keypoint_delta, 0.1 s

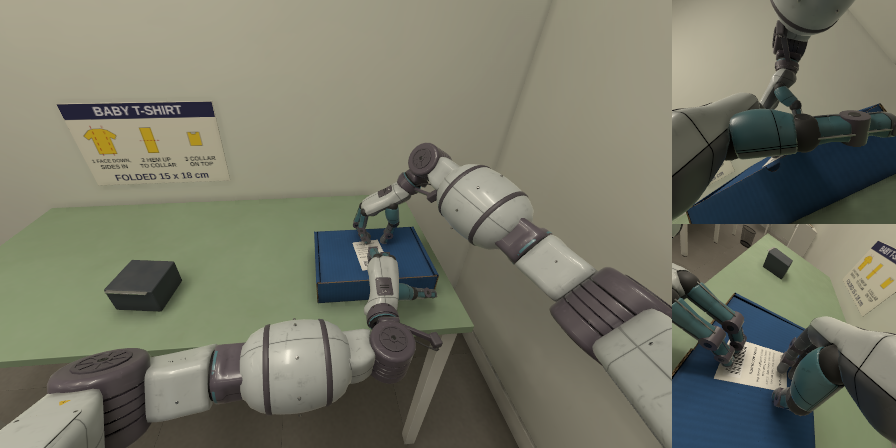R 113 507 660, 0 100 0, -99 0 10, 25, tips 21 35 153, 30 80 155, 6 81 155. L 109 529 549, -2 59 81, 4 81 -59, 51, tips 140 -5 92, 30 -77 155, 6 -77 155. Base. Head -5 35. Camera 1382, 0 57 82, 100 0 0

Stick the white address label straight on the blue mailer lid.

R500503500505500499496500500t500500501i500501500m500500500 L498502500500496503500504497t504498494i500501500m500500500 B500500500
